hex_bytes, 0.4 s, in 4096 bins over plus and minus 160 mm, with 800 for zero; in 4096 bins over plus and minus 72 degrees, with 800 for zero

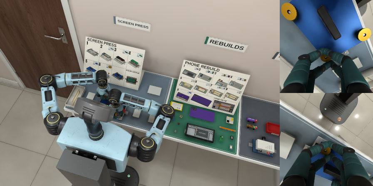R -105 1348 708, 0 100 1, -96 0 -29, 0, tips 19 0 128, 19 9 132, -19 11 133, -19 5 126. L -191 1347 838, 0 100 0, -77 0 -63, 0, tips 20 -2 126, 19 -9 132, -19 5 125, -19 12 132. Base. Camera 1399, 3 84 54, 100 -3 0

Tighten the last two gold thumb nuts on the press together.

7FE806800800800800B587FE5DE8AE800A8F92A800A9C93D8005679147FD805800800800800B4E7FC9F98A880056A93780057E90F800A8993A800800800
